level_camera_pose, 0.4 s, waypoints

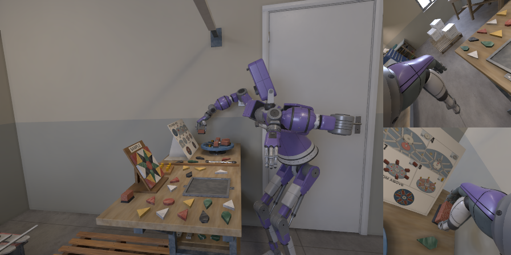R 73 329 2024, -1 100 0, -93 -1 37, 53, tips 15 11 125, 23 79 125, 6 80 125, -10 43 56. L 341 321 995, 0 100 0, 38 0 93, 96, tips 15 12 123, 21 -106 124, 4 -106 125, -13 -107 122. Base. Camera 480, -1 15 99, 100 5 0
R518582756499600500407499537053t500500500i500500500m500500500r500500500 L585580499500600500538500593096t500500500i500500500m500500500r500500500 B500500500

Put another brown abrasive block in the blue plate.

R519583724500600500424500565039t501523497i499488498m500489498
